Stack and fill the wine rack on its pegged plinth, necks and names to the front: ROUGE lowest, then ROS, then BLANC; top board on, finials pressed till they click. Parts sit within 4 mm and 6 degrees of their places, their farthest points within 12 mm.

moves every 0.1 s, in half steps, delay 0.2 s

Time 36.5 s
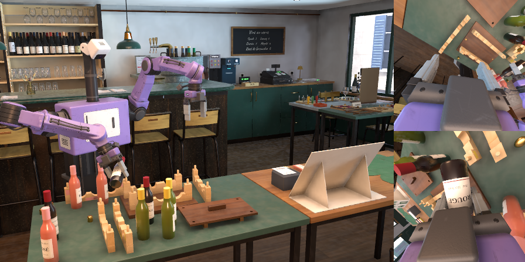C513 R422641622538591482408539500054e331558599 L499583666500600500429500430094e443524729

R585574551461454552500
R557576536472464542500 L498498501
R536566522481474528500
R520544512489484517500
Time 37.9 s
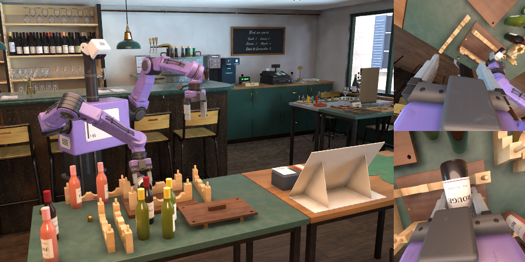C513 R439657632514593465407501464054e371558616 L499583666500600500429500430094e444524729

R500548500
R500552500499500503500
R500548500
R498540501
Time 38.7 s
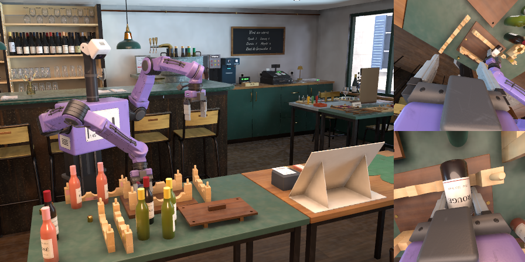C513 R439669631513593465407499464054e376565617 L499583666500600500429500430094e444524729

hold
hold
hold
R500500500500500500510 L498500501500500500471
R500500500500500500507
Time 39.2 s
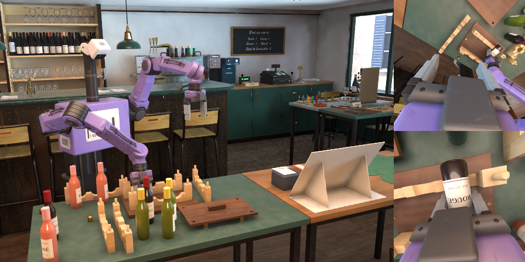C513 R439670631513593465407499464054e376566617 L499583666500600500429500430094e444524729

hold
hold
hold
Le524504519
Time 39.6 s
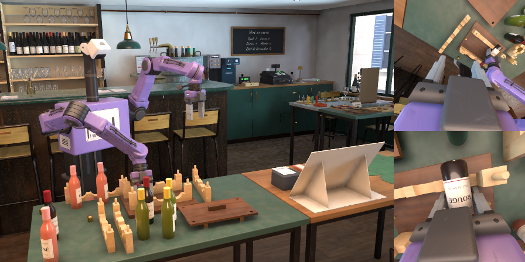C513 R439670631513593465407499464061e376566617 L499583666500600500429500430065e443524729

Le545512535
Le564520550
Le572526553
Le573534550
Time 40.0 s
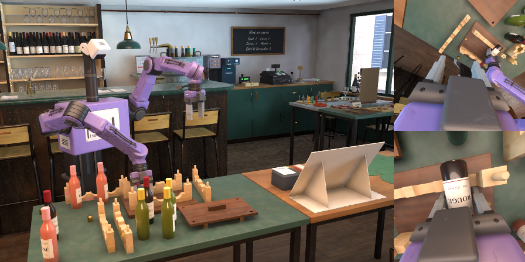C513 R439670631513593465407499464061e376566617 L499583666500600500429500430065e448525732

Le575540545
Le572546539
Le569550534
Le567556529
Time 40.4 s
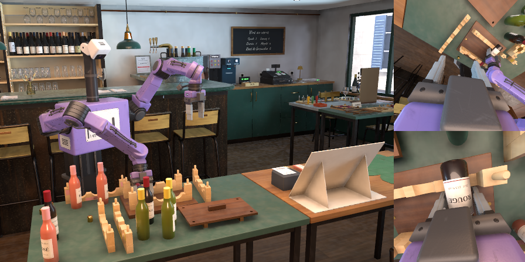C513 R439670631513593465407499464061e376566617 L499583666500600500429500430065e459530739

R500494500 L498500501499504498500e558552524
R500480500 L490506498498512496500e541538522
R499458498 L474516493495524494500e527524526
R496428497 L453530488492544488500e519516533
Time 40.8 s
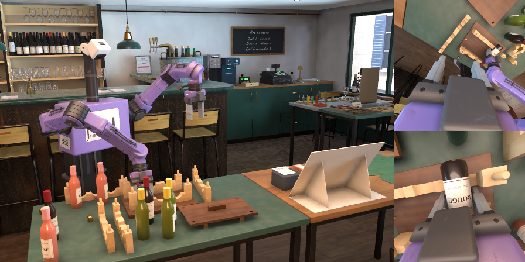C513 R439670631513593465407499464061e376566617 L499583666501600500428500431065e468538743

R492402493502504499500 L431542484492562484500e518516538
R485388483505512497500 L416552481491578478500
R475388473509520495500 L406558479491588473500
R462398457512532494500 L401562475493592470500
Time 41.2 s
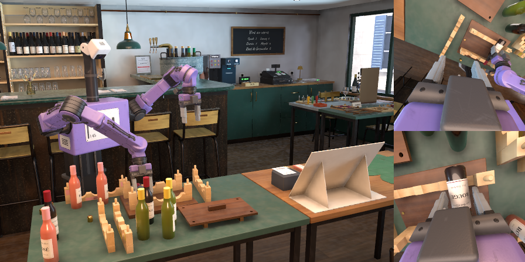C513 R438658631513593465406500466061e371558616 L491589664507600495413504452065e471540748

R452408446517540494500 L401564470497594468500e517522507
R445416436520546492500 L403566465499594467500
R441422434520548492500 L405566459502594465500
R439422430520550492500 L407568456503592462500
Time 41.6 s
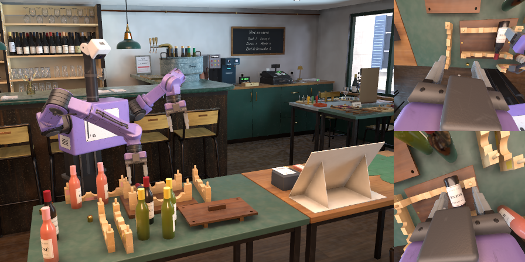C513 R432643624510595470402505483061e358552610 L477598660519597487402518496065e473543751

R440424432521550493500 L409568450506592459500e503514445
R439424430521550496500 L410568448509590457500e500514430
R439424430521550496500 L416568442511588456500
R439422430519552497500 L421568435515586454500
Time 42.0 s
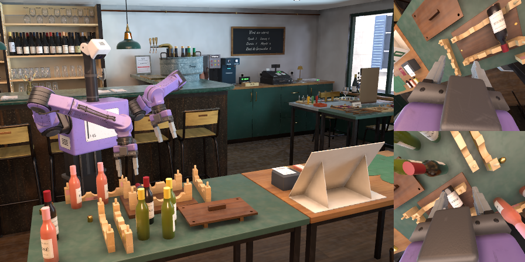C513 R423632614508597478401510509061e342549605 L463608653530593478417537541065e474545744

R439422430520552499500 L428568427516586453500
R440424432520552499500 L432568420519584450500e472524389
R440424432519552502500 L438566415521582449500e465532385
R440424432519552502500 L441566411523580445500e457538383
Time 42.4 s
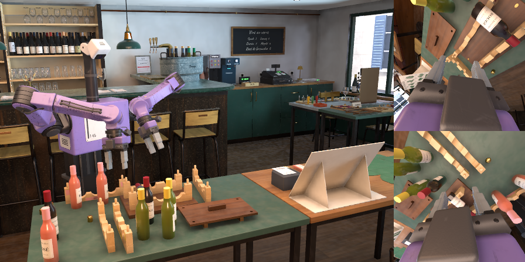C513 R414620603505599487407509536061e330548604 L452618643540587470453548575065e471547729

R441424434517550502500 L446566409525578444500
R445428436515548503500 L451564406528576441500
R452438446513542504500 L457564403530574440500
R463450458511532503500 L461562399533572438500e429556397
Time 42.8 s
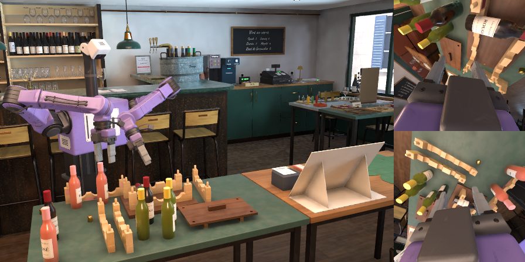C513 R405609593502600495419504559061e321548605 L444628629549578462500543590065e464552711

R474466471506522503500 L464560399533568438500e429564406
L468556404534562440500
R494492492501506502500 L473548417529552447500
L480536436523540457500
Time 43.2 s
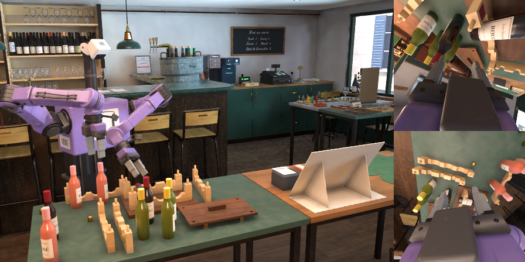C513 R400603588500600500429500570061e318547605 L438637615558569456543520588065e453561697

L486524455516528469500
hold
hold
hold
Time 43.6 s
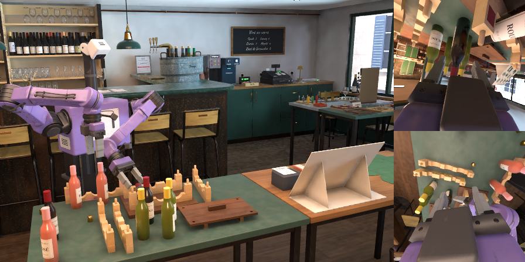C513 R400603587500600500430500571061e318547606 L435642606562562452561501579065e446566690

hold
hold
L508508494
L516518487
L531536477
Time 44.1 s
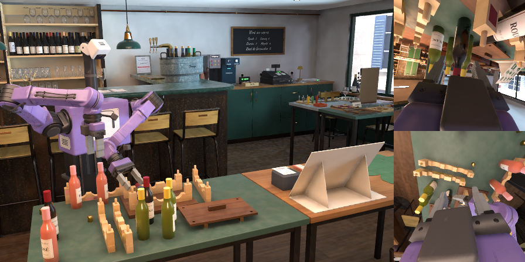C513 R400603587500600500430500571061e319547606 L435642606562562451562500579065e445567690

L543550469e507546492
L550562463e506558490
L556568460
L554566461
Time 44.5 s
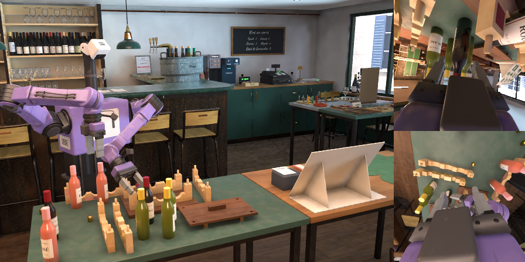C513 R400603587500600500430500571061e319547606 L440648602562562452561500579065e446572689

L551560464
L543552469
L535544473
L527534479
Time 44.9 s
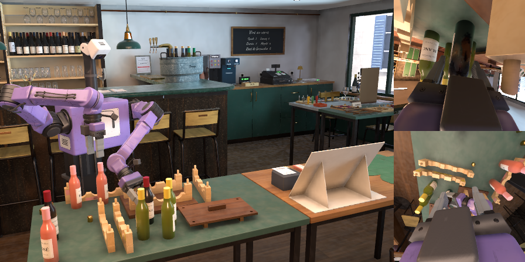C513 R400603587500600500430500571061e319547606 L448658596562562452561500579065e445580687

L521526484
hold
hold
hold
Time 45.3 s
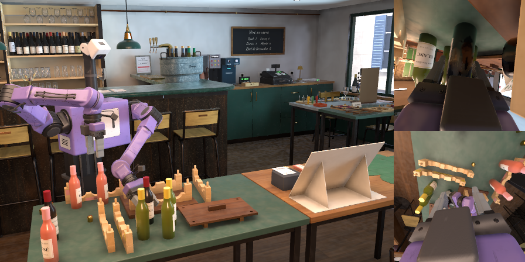C513 R400603587500600500430500571061e319547606 L451662593562562452561500579065e444585686

hold
hold
L500500500500500500460
L500500500500500500460
L500500500500500500460
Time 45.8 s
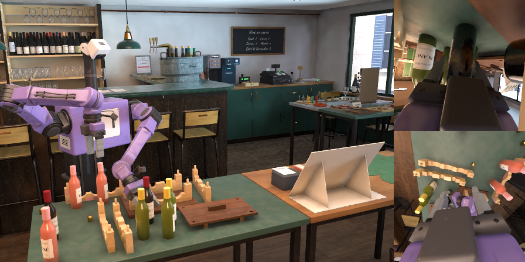C513 R400603587500600500430500571061e319547606 L452663593562561451562500579054e444585686

L500500500500500500490
L500490500500500500490
L500474500500500500490e508488503
L500446500e516470510
L500410500e521448514
L499394503e519436515
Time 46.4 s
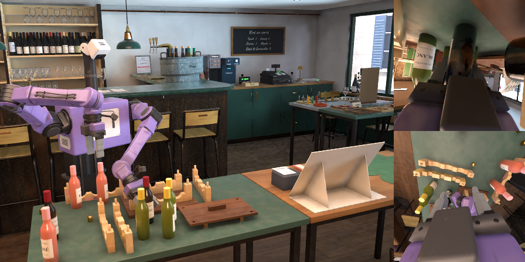C513 R400603587500600500430500571061e319546605 L452661593562562451562500579054e445584687

L499398503e516442514
L499424503
L500454500
hold
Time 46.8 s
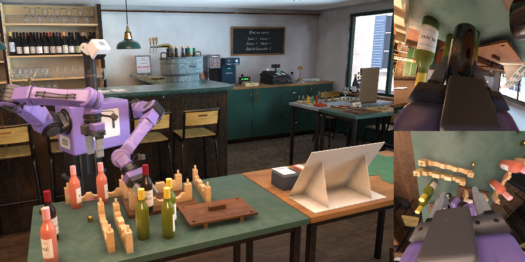C513 R400603587500600500430500571061e319547606 L452647593562562451562500579054e448575689

L500490500
hold
hold
hold
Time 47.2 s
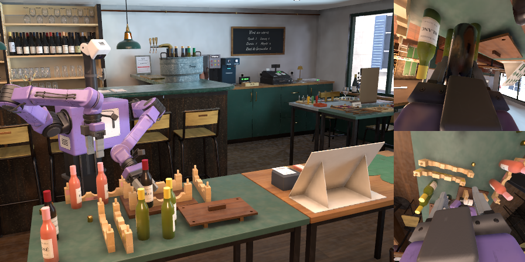C513 R400603587500600500430500571061e319547606 L452644593562562451562500579054e448574689

hold
R492502497498502496519 L502498508496496505500
R482506496498506492500 L503500514489490513500
R465514489498512483500 L509502527476480524500
R447522485497520477500 L513504538467470535500
R433530479498524470500 L518506552459460546500e555486537
